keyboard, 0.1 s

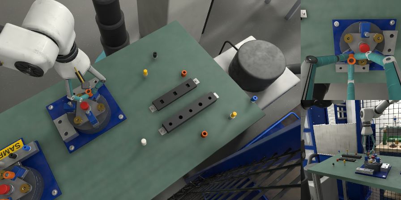R -198 611 301, 0 100 0, -100 0 -6, 14, tips 0 -12 199, 12 7 199, -12 7 198. Base. Camera 742, -1 91 41, 100 1 0

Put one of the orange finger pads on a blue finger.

> x14
